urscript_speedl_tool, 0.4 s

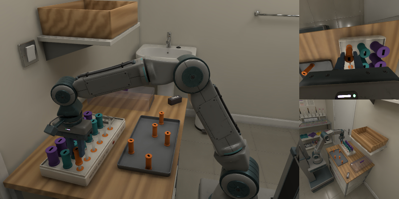R -234 511 595, 0 100 0, -97 0 25, 24. Base. Camera 1450, 0 46 89, 100 -1 0

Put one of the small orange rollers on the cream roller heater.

speedl(in_tool([0.000, 0.001, 0.054, 0.00, 0.00, 0.00]), a=5)
rq_move(213)
set_base([0.000, 0.000, 0.000])
